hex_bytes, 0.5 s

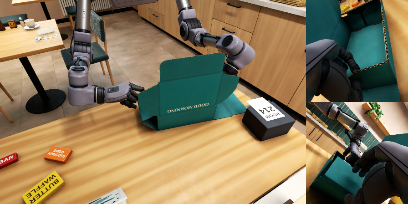R -76 479 559, 66 75 7, 74 -66 16, 44, tips 15 18 124, 23 77 126, 5 77 125, -11 40 66, -27 37 59. L 213 526 617, -12 99 7, 78 5 62, 0, tips 14 -37 109, 21 -49 109, 5 -45 62, -12 -43 56, -28 -40 50. Base. Camera 567, -3 66 75, 100 4 0

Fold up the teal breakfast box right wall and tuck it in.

825A0AA168D98067F15647FD772801810866800800871801800800800800800800800800800800800800FFF800800800800800800800800800800800800800800800800800800
